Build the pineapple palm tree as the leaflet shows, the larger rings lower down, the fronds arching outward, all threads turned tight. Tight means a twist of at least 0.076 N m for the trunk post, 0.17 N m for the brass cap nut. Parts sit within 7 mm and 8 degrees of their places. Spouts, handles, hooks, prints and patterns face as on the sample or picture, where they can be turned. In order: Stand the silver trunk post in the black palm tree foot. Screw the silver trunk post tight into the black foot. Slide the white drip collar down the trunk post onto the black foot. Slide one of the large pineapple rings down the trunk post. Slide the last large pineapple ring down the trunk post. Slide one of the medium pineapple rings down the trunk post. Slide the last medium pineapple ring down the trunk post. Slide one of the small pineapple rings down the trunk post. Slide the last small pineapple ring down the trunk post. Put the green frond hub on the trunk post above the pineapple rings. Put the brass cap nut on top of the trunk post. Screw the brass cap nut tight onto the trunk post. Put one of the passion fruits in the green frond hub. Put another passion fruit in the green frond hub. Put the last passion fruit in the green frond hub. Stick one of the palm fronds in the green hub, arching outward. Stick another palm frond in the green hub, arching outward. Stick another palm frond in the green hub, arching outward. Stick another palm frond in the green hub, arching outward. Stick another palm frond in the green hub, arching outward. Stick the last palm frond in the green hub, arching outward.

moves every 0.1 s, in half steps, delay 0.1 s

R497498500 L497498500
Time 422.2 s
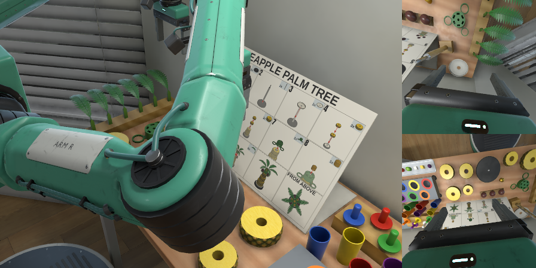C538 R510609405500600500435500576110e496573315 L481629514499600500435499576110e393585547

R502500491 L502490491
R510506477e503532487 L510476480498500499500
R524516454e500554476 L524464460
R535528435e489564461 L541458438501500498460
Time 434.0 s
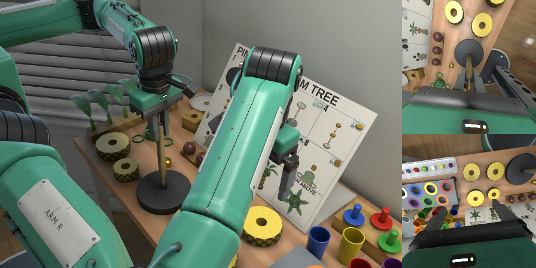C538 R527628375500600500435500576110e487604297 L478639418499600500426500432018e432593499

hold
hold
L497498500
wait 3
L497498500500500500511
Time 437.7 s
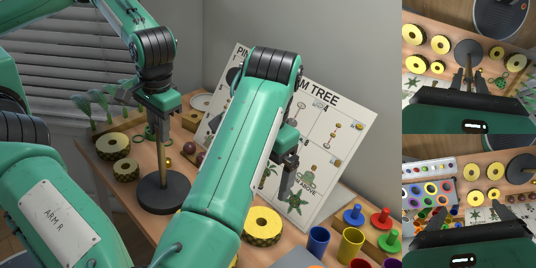C538 R528628375500600500435500576110e487604297 L478639418499600501425498566029e428572496

L497498500501388498500
L497496500501392498500
L497496500498428499500
L496498502500470500500
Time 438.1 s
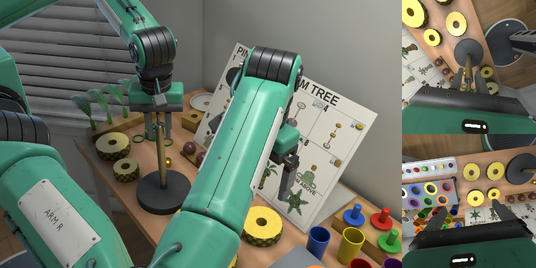C538 R528628375500600500435500576110e487604297 L478639418499600501401499489029e426565493

L497500500500494500500e501496493
L498498499500500500482
L497498500
hold
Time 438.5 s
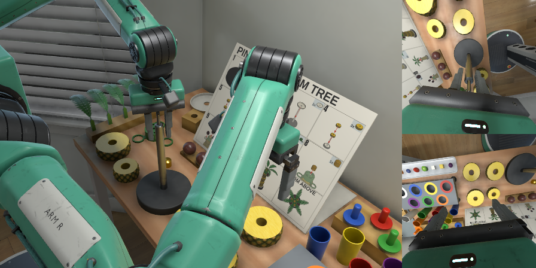C538 R528628375500600500435500576110e487604297 L478639418498600501403499476029e425564493

hold
hold
hold
L496498502500536500500
L496498502500572500500
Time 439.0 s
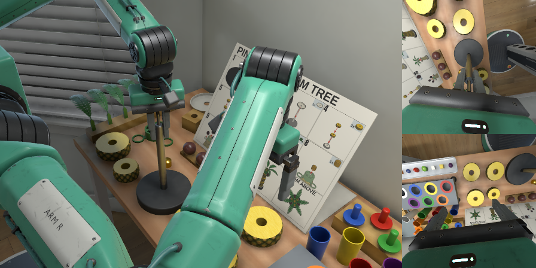C538 R528628375500600500435500576110e487604297 L478639418499600501402499479018e425564493

L497498500500594500500e511532509
L497498500499604502500
L497498500499608502500e509534508
L496498502499610502500
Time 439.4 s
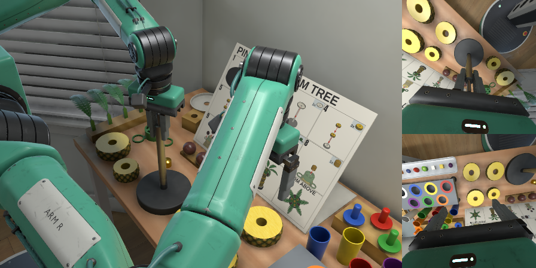C538 R528628375500600500435500576110e487604297 L478639418499600501413499549018e427570495

L497498500499612502500e509530505
L497500500499610502500
L497500500500610503500
L497500500500610503500e508528499
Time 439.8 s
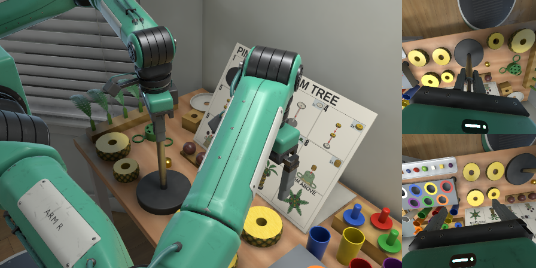C538 R527628375500600500435500576110e487604297 L478639418500600501478499598018e429576497

L497500500500610503500
L497500500500612503500
L497500500500612500500e506524500
L497500500500610500500
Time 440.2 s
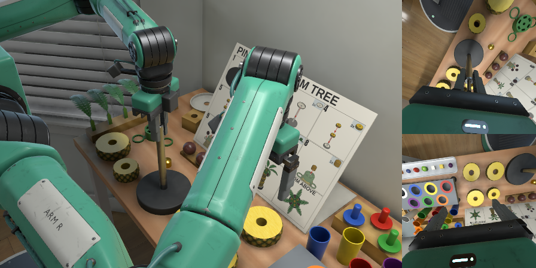C538 R527628375500600500435500576110e487604297 L478639418499600501558500581018e430582498

L497500500500610500500
L497500500500612500500e505518497
L497500500499612502500
L497500500499610502500
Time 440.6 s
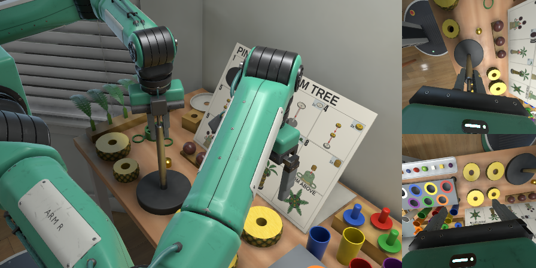C538 R528628375500600500435500576110e487605297 L478639418499600501599501511018e430585499

L497500500500610500500e505514494
L496500499500612500500
L496500499500612500500
L497500500500610503500
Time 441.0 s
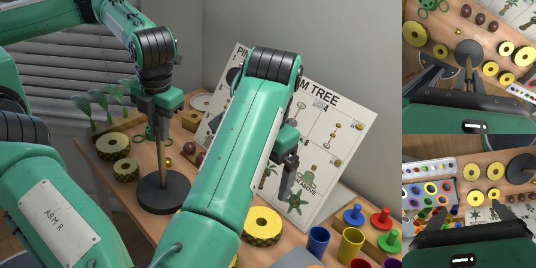C538 R528628375500600500435500576110e487605297 L478639418500600501575501434018e431589499

L497500500500610503500e503512497
L494500500500612500500
L494500500500612500500
L496500502502610501500e504508493
